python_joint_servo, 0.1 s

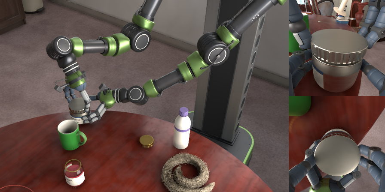R joints 22 27 82 42 -110 95, 597 -356 77, 0 0 -100, -21 -98 0, 71, tips 0 -43 145, 12 45 147, -12 44 147. L joints -49 35 29 125 -27 -34, 592 -354 31, 85 -49 -21, -50 -87 -1, 73, tips 0 45 145, 12 -45 146, -12 -45 146. Torso joints 566. Camera 1340 385 950, -66 -40 -63, -51 86 0
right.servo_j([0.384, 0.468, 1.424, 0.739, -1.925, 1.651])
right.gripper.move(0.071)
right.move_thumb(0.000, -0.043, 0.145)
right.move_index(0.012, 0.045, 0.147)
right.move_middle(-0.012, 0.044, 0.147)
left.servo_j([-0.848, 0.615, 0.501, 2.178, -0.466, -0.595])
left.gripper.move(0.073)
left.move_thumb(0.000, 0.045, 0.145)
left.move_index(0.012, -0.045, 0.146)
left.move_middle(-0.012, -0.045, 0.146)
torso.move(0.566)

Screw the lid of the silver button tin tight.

right.servo_j([0.387, 0.448, 1.456, 0.733, -1.867, 1.740])
right.gripper.move(0.056)
right.move_thumb(0.000, -0.016, 0.140)
right.move_index(0.012, 0.022, 0.144)
right.move_middle(-0.012, 0.022, 0.144)
left.servo_j([-0.847, 0.615, 0.499, 2.180, -0.469, -0.595])
left.gripper.move(0.059)
left.move_thumb(0.000, 0.009, 0.137)
left.move_index(0.012, -0.015, 0.141)
left.move_middle(-0.012, -0.016, 0.142)
